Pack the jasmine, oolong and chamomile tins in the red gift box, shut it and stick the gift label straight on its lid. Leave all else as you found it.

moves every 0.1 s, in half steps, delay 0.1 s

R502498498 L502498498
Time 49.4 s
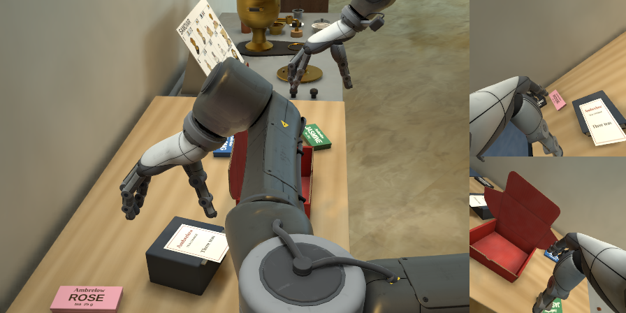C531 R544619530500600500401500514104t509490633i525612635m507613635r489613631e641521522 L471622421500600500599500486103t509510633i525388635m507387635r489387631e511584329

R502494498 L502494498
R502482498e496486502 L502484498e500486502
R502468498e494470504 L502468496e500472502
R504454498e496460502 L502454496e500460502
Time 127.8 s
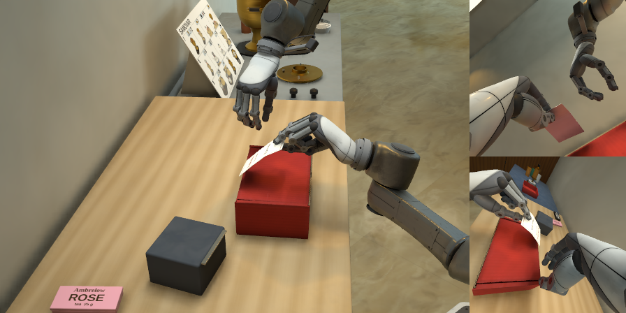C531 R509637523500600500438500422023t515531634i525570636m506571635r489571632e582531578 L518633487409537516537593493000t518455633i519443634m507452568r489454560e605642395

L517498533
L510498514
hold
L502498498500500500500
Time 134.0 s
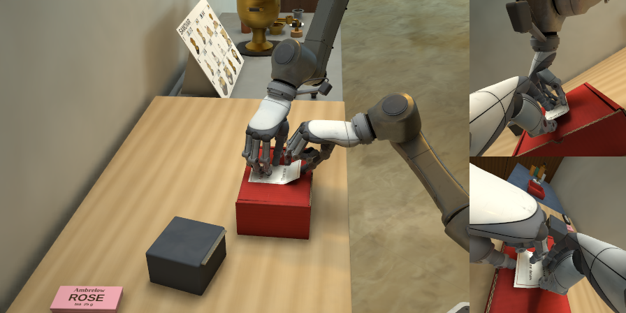C531 R513652498499600500438499422023t515530634i525569635m506571635r489571632e575547568 L527649493450587507587550498011t515469635i516430636m507453580r489457571e607646412

L510498498
Ri501508501 L514496496500500502500
L518494497500500504500
L520494497500500504500
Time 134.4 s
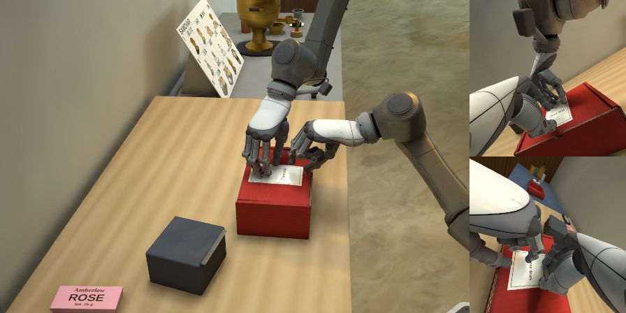C531 R513652498499600499438499422025t515530634i525571635m506571635r489571632e575547568 L529648492451587507587550498010t516468634i516430636m507453580r489457571e608646411

L518494497502500504500
Ri500505502 L512496496502500504500
L506498498
Rt500501500
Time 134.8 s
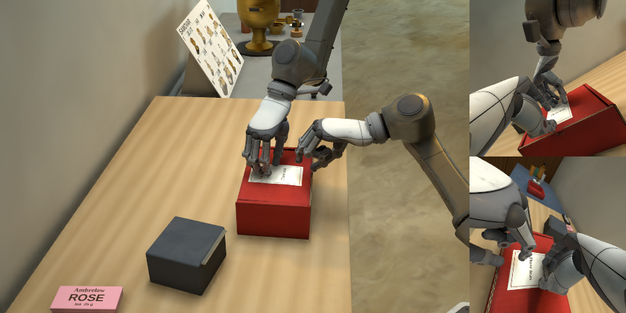C531 R513652498499600499438499422025t515530634i525572636m506571636r489571632e575547568 L533647492448585508585553498010t516468634i516430636m507453580r489457571e610647410

hold
Ri500505501m500502501
Ri500504501
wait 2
Rm501502500
Ri501504500
hold
L500500498
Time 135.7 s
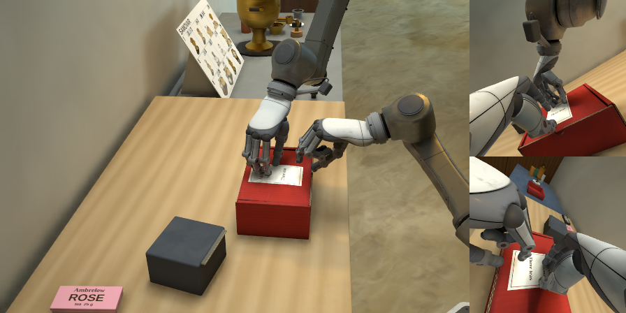C531 R513652498499600499438499422024t515531634i525571636m507571635r489571632e575547568 L533647492448585507585553498010t516468634i516430636m507453580r489457571e610647410

Ri500503501
Ri500502501 Lt500502500i500498500
R506510500t500499500m500500501 L506498496498500502500t499506500i500495500
R506504500 L516496493498502502500t499509500i500491500
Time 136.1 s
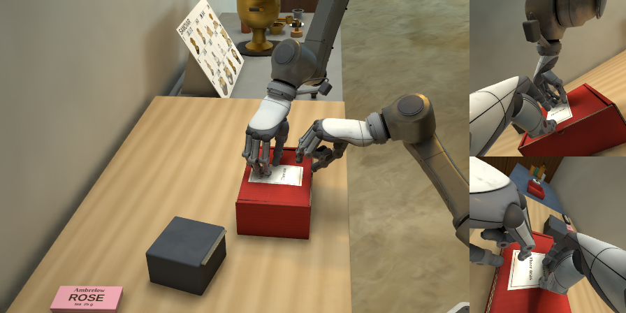C531 R513652498500600499438499422024t515531634i525572635m507572635r489571632e575547568 L533647491448585507585553498010t516468634i516430636m507453580r489457571e611647410

R510492498i501501501 L528492487498504504500t498510500i500489500
R516484497 L541488481498506506500t498511500i500489500e513502468
R526482491i500499500 L549484480498508506500t498511500i500489500
R538488487i499498499m499499499 L549486478496508506500t498511500i500489500
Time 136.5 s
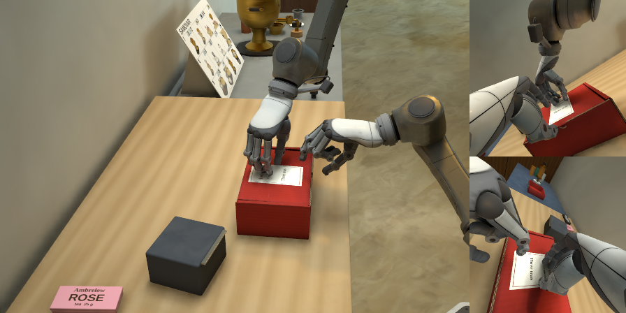C531 R514651498500600500438500422026t515530634i525573636m507572636r489571632e575544568 L537646490446584507584554495025t514478634i516420636m507453580r489457571e613648405

R542496487i499498499 L543488481496506506500t499508500i500492500
R540504489 L536490485498504506500t499505500
R530514491i500499500 L526494489498504504500
R518520495 L516496493e500498484
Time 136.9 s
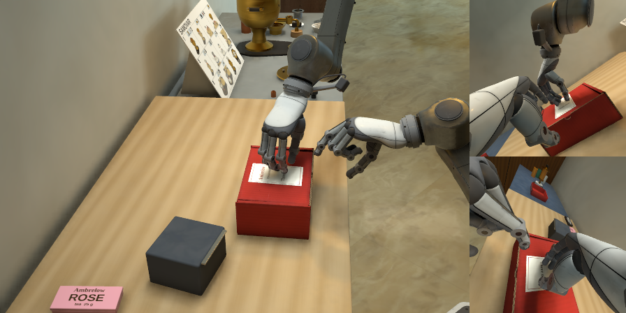C531 R523650495500600500438500422024t515530634i525571635m506571635r489571632e576544571 L548643485442581508580558489044t512491634i516407636m507453580r489457571e618649399

R508520496 L508498496
R504516498 L504498498
hold
R504510502t500501500m501501501
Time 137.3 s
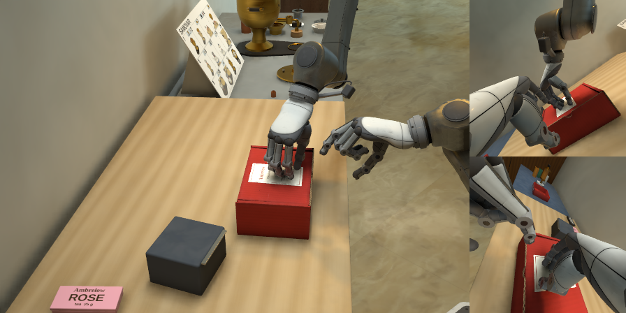C531 R525653494500600500438500422023t515530634i525569635m506570635r489571632e576548572 L550643484442581508580559488046t512492634i516407636m507453580r489457571e619648397

Ri500502500
Rm501501501
Rt500498500i501504500m500504501r500502500
R504500500t499494500i501508501m500508501r500506500 L502496490
R506486502t498489500i501513501m500513501r500509500 L505492476500502502500
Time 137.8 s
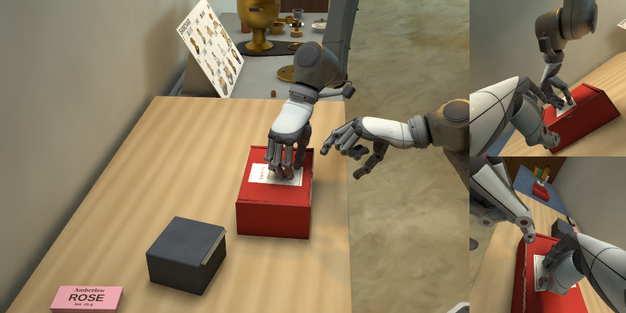C531 R525653494500600500438500422024t515530634i525571635m507570634r489572632e576548572 L550643484442581508580559488046t512492634i516407636m507453580r489457571e619648397

R512462514t498488500i500516500m500518501r500510500 L505488454
R519444531t498489500r500511500 L508482438502500504500e512486438
R528444559t498490500i499508500m500508500r500511500 L512478428502500506500e514480426
R537450585t498490500i500507500m500506500r500511500 L512478422e518474421
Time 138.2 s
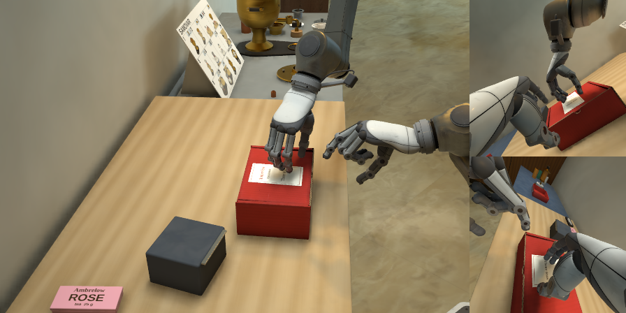C531 R527646498500600500438500422053t513518634i525587635m507588636r489584632e579541576 L550640475441580509579560488046t512492634i516407636m507453580r489457571e621647388

R541454603i500505500 L510478422500500504500e523470419
R543456607 L508480424500500506500e524466421
R539462599t500499500 L508482432e524466431
R535468583 L508484444502500504500e520468445
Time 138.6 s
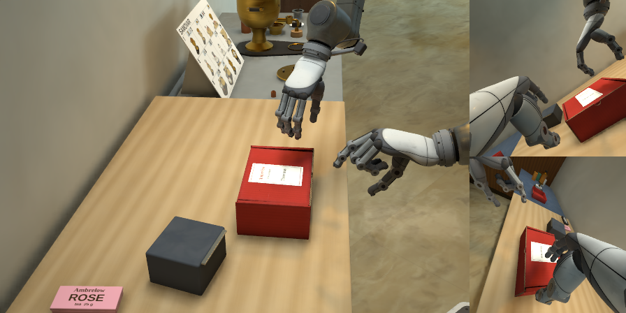C531 R535636518499600500438500422069t512508634i525594635m507593636r489594632e592530592 L552636458438578510577563488046t512492634i516407636m507453580r489457571e626640370

R526476559 L503490460
R515484536 L503494474
R507494518
hold
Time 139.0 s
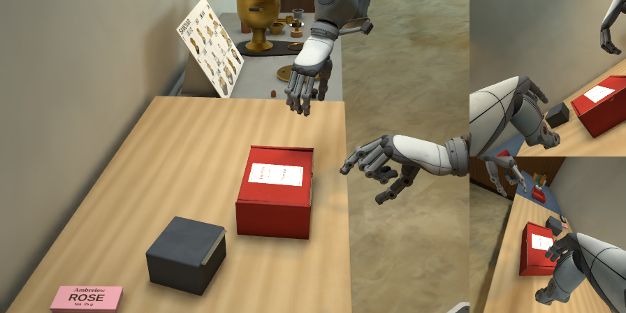C531 R540631532500600500438500422070t512508634i525594635m507594636r489594632e601524600 L553633449437577511576564488046t512492634i516407636m507453580r489457571e630635360

L502500500
R502498500
hold
hold
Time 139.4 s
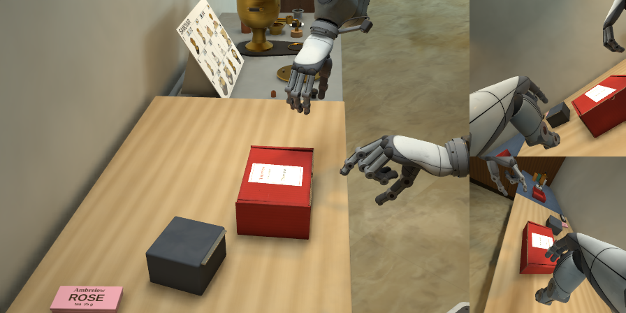C531 R540631533500600500438500422070t512508634i525594635m507594636r489594632e602523600 L553633449437577510576564488046t512492634i516407636m507453580r489457571e630635360

hold
L504498498
hold
hold
hold
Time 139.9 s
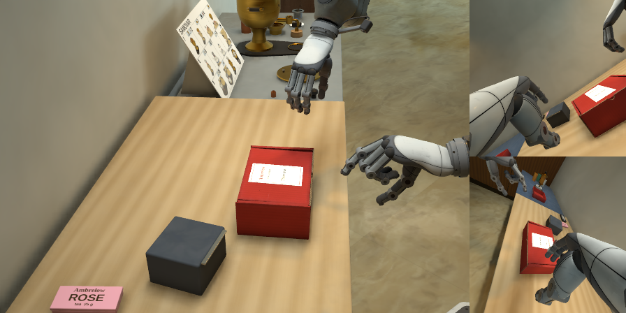C531 R540631533500600500438500422070t512508634i525594635m507594636r489594632e602523600 L553633449437577510576564488046t512492634i516407636m507453580r489457571e631635360

hold
hold
hold
hold
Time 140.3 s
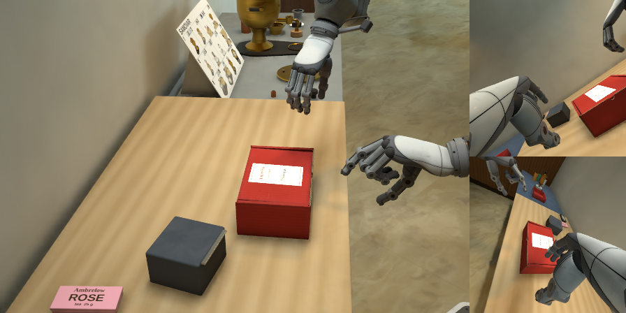C531 R540631533500600500438500422070t512508634i525594635m507594636r489594632e602523600 L554633449437577510576564488046t512492634i516407636m507453580r489457571e631635360

hold
hold
hold
hold
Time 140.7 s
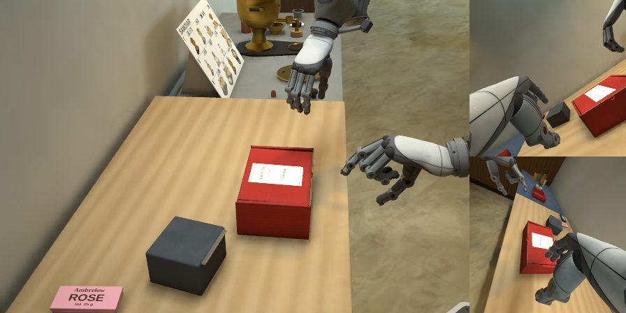C531 R540631533500600500438500422070t512508634i525594635m507594636r489594632e602523600 L554633449437577510576564488046t512492634i516407636m507453580r489457571e631635360

done
